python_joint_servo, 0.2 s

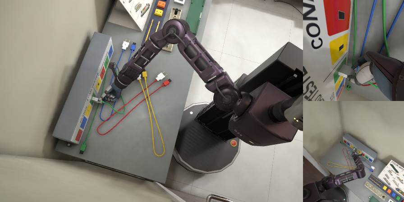R joints 53 113 -98 100 -124 -5 39, 333 -595 870, 98 -21 -4, -5 -1 -100, 8, tips 10 25 104, 12 55 106, 6 38 53, -9 36 46, -18 35 42. Torso joints 589. Base. Camera 474 -284 1915, -26 -11 -96, -59 80 6
arm.servo_j([0.928, 1.964, -1.702, 1.739, -2.171, -0.084, 0.681])
arm.gripper.move(0.008)
arm.move_thumb(0.010, 0.025, 0.104)
arm.move_index(0.012, 0.055, 0.106)
arm.move_middle(0.006, 0.038, 0.053)
arm.move_ring(-0.009, 0.036, 0.046)
arm.move_little(-0.018, 0.035, 0.042)
torso.move(0.589)
base.move(0.000, 0.000, 0.000)

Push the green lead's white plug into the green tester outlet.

arm.servo_j([0.950, 1.994, -1.735, 1.756, -2.170, -0.095, 0.662])
arm.gripper.move(0.014)
arm.move_thumb(0.011, 0.020, 0.103)
arm.move_index(0.012, 0.061, 0.105)
arm.move_middle(0.006, 0.038, 0.055)
arm.move_ring(-0.009, 0.036, 0.047)
arm.move_little(-0.018, 0.035, 0.043)
